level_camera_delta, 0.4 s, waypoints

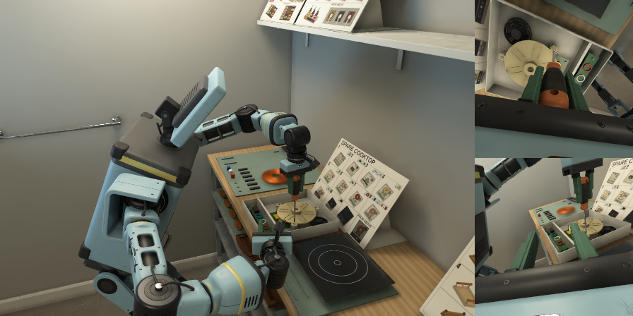R 76 650 917, 4 1 100, 100 -1 -4, 50. L 188 661 1145, 0 100 0, -91 0 -42, 33. Base. Camera 855, -2 42 91, 100 4 0

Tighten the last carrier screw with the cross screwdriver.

R500500501500501501500 L500500501500394500468 B500500500
